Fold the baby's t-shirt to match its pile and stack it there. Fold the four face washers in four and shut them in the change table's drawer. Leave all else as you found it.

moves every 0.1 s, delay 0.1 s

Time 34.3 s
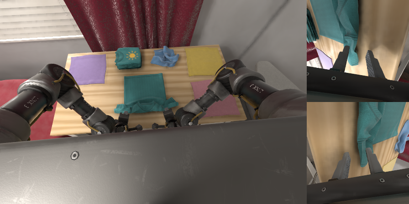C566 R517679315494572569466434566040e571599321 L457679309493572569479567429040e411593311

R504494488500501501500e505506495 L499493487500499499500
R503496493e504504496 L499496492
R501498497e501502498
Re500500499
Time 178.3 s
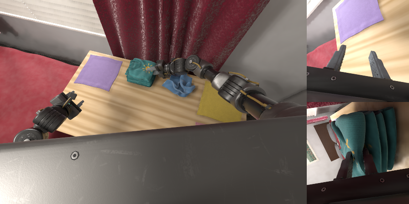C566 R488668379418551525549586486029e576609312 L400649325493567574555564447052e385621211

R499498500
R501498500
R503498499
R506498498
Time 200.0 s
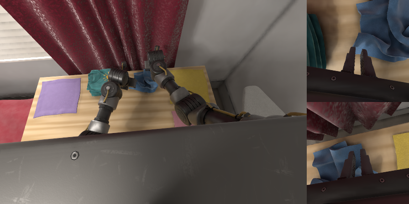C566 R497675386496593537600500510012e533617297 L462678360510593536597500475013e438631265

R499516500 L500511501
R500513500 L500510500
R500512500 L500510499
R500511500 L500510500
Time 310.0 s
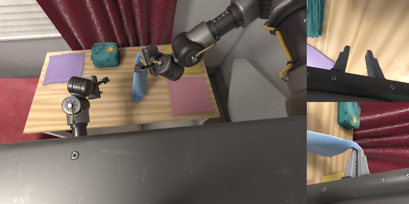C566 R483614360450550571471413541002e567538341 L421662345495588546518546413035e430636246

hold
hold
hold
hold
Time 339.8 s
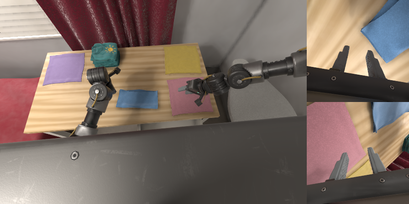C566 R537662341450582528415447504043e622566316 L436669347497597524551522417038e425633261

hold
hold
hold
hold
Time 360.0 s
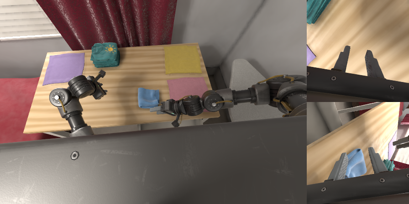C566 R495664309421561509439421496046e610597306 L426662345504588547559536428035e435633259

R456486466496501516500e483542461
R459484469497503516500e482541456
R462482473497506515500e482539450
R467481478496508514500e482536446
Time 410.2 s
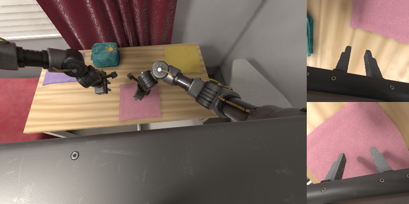C566 R473677343468594514531496595054e554613309 L434663349506595532511531406030e381559313

R521494520501491494500 L512511516491500500500
R522497520501491494496 L511512515491500500500
R521500520498491494500 L510512512492500500500
R521501520496490495496 L510513511492500500500
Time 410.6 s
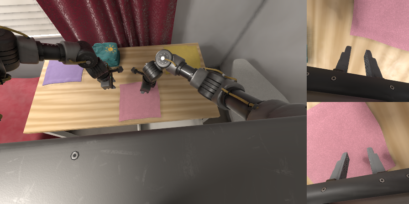C566 R482674352474596512519493598041e556607316 L438668355506598519510519402030e392561318

R520503520495490495500 L509514510491500500500
R520506519495490495496 L508514510491500500500
R519508520495490495500 L508515509492500500500
R518509519495490496496 L508515507492500500500
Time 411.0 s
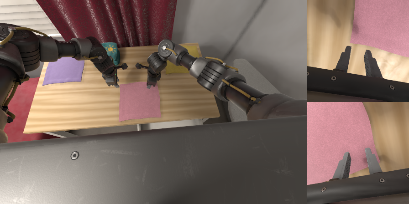C566 R490675360479598503505499600033e553599322 L442674360506600507510506401030e403566321

R514508515496493497500 L506512506494500500500
R510507510497495497500 L504509504495500500500
R508506507498496497500 L502507502497500500500
R506505511499496498500 L503507502497500500500
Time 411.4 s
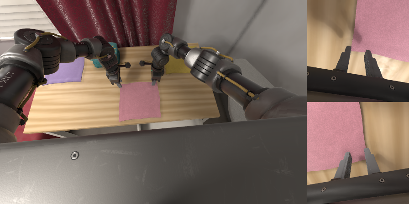C566 R496679366484599494494505600029e544590326 L444679362506600497510497401030e414571322

R506505509499497498500 L503507502497500500500
R504503504499498499500
R503502499 L500501501
hold
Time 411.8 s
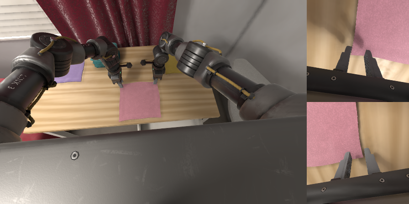C566 R498681369486599492490507599029e531583327 L446681363506600494510493401030e421574323

hold
hold
hold
hold
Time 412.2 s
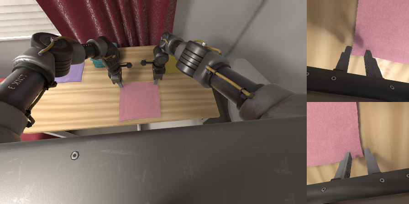C566 R498681369487599492489507599029e531583327 L445681363506600494510493401030e420574323

hold
hold
R500505500 L500504500
R500509499 L500509500
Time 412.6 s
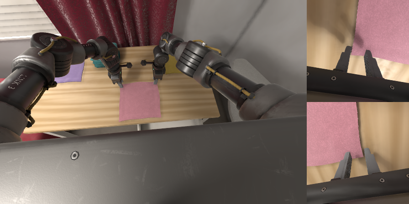C566 R499681369487599492489507599029e531583327 L446681363506600494510493401030e421574323

R499513497 L500512500500501500500
R500511499500501499500e508511497 L500511500
R501508499e508510497 L500507500
R501502500500501500493 L500503499500500500493
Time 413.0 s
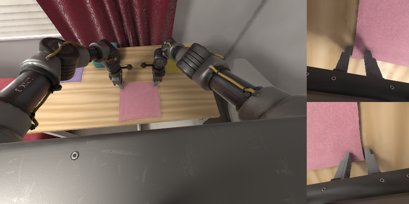C566 R499685368487599491490507599029e532585326 L446686363506600494510493401030e424577322

R501501499500500500494 L500501498
R500501498500500500488e508508498 L500502497500500500487
R500501498e511511497
R500501497500500500492 L500502497500500500492
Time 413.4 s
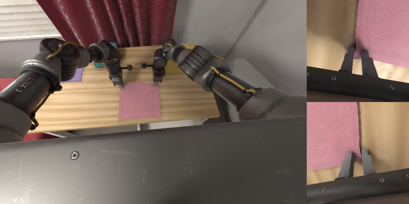C566 R499686368487599492490507599018e534588325 L446686363506600494510493401018e424578322

R501501497 L500502496
R501501496500500500496 L499502496500500501495
R501501497 L499502496
R501502496 L499503495499500500495
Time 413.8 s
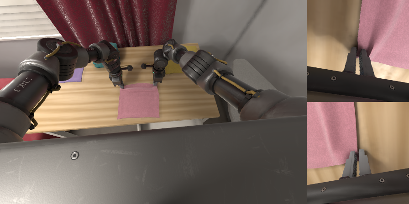C566 R499686367487599492491507599007e538591325 L446686362506600494510494401009e422577322

R501502496 L499503495
L499504496
R501502498
hold
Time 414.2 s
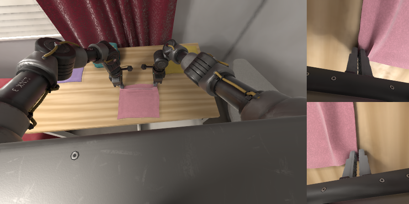C566 R499686366487599492491507599007e540593324 L446686361506600494510493401004e421577322

hold
hold
R501498499 L499499497500500501490
R501494498 L499495497
R500491498 L499491497
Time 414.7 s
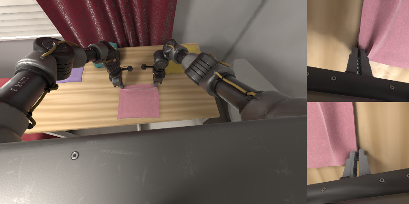C566 R499685365487599492491507599006e540593324 L446685360506600494510494401003e420576322

R500489498500500500495 L499489497
R500492498
L500497499
hold
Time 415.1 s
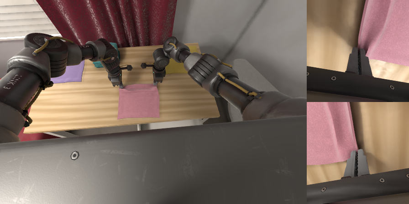C566 R499682364487599492491507599002e544595324 L446682359506600494510494401003e417574322

hold
hold
hold
hold
R500492497504500501500 L500493497504500500500
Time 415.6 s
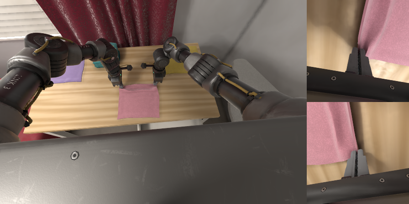C566 R499682364487599492491507599002e544595323 L446682359506600494510493401003e417573322

R501485494509500501500 L500485494508500501500
R502481490511501501500 L500480492511500501500e467480499
R501481488511501501500 L501480490511500501500
R501483488511501501500 L500482489511500501500
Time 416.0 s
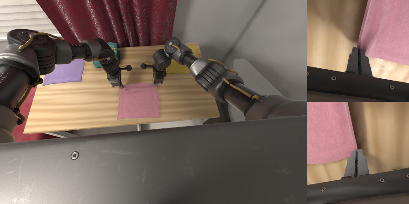C566 R499677362486599501491497600002e553602319 L446677357505600503510503401003e409569322

R501485488511501501500e523514488 L500485489511500501500
R501486487511501501500e523509492 L500487489511500501500
R501487486511501501500e522506495 L500488487511500501500
R501489484510501501500e519503496 L500488486510500500500
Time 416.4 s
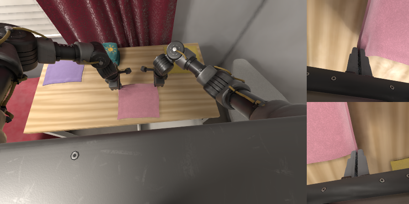C566 R499670358485597517493482598002e562607315 L446671353503598518509518402003e400564320

R501489482509501501500e516500498 L500488484509501500500
R501489480508501501500e514498500 L501489483508501501500
R501490479508501500500e511498501 L501491481508500501500
R501491478508501500500e507498501 L501492480508500501500
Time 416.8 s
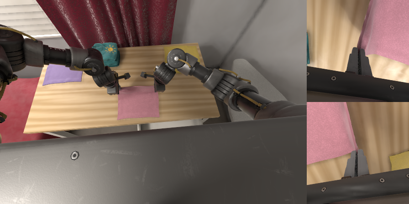C566 R500666351484594530495469595002e570608314 L446666347503595531509531405003e394562319

R501493477508501500500e506493506 L500493479508500501500
R500495476508501500500e504488511 L500494478508501501500
R501497476507501500500e499482516 L500496479508501501500
R501500477505501500500e494479519 L501500480506500501500
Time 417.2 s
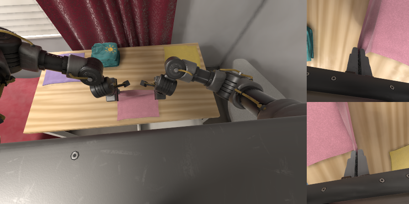C566 R500663341483590541496458591002e572605316 L447663339502591541508541409003e392563318

R501502477503501500500e488477521 L501503480504500500500
R501505477502501500500e482478519 L501506480503501500500
R501507477502501500500e477480517 L500507479503501500500
R501510477502501500500e471481514 L500509479
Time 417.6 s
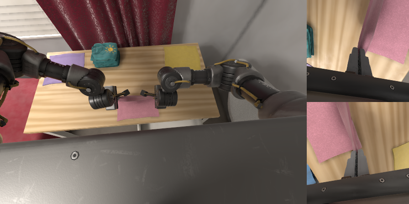C566 R500663332483587546498453588002e568597323 L447663331502588547507547412003e392568316

R501510478502501500500e466482512 L501510480503500500500e500522492
R501511479502501500500e462484509 L501511482503500501500e495526487
R501511481502501500500e460486505 L500512483
R501512483e472495500 L500512485
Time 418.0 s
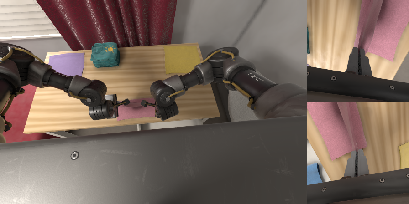C566 R501667323483585549499450587002e556590328 L447667323502586550506550414003e392576313

R501513485499501499500 L501513485499501500500
R501514486497500499500 L501513487498501500500
R501515487497500499500 L501514488498501500500e494509492
R501514489497500500500 L501514490498500500500e492512491
